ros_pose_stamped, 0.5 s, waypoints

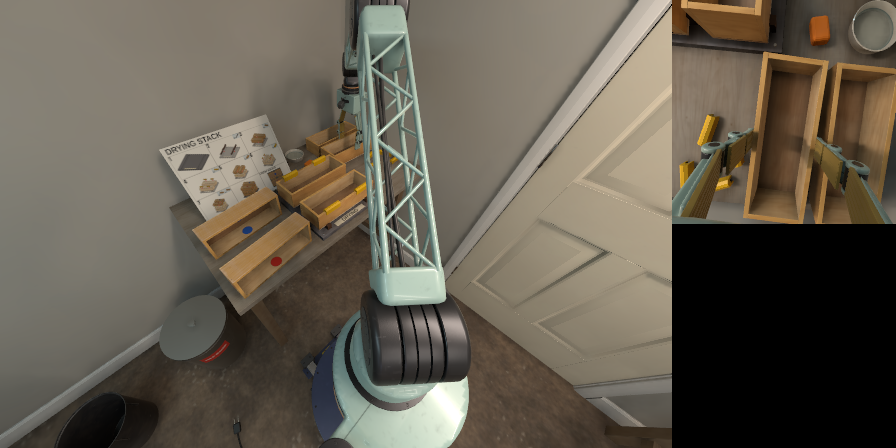R 782 -655 76, 0 0 -100, 100 -5 0, 110. Base. Camera 36 156 690, 47 -45 -76, -69 -72 0
pose: {position: {x: 0.7817, y: -0.6554, z: 0.0759}, orientation: {x: 0.724, y: 0.690, z: -0.001, w: 0.001}}
gripper: {position: 0.1099}
base: {forward: 0.0000, left: 0.0000, turn_left: 0.000}

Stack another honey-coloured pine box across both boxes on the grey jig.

pose: {position: {x: 0.7686, y: -0.6241, z: 0.2146}, orientation: {x: 0.608, y: 0.794, z: 0.000, w: 0.001}}
gripper: {position: 0.1009}
